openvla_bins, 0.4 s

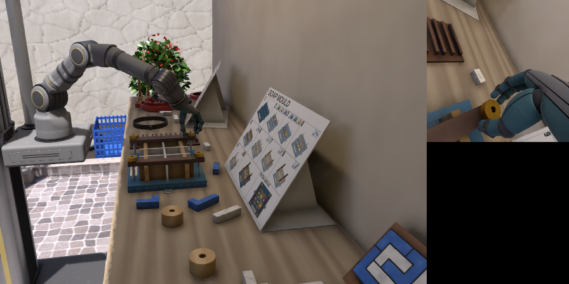R -79 -36 1336, 0 95 31, 77 -20 60, 36, tips 13 15 105, 20 63 106, 6 64 105. Base. Camera 490, 0 -95 -32

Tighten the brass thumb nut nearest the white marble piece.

128 128 128 128 128 128 71 128 135 128 128 120 128 128 121 128 128 128 128
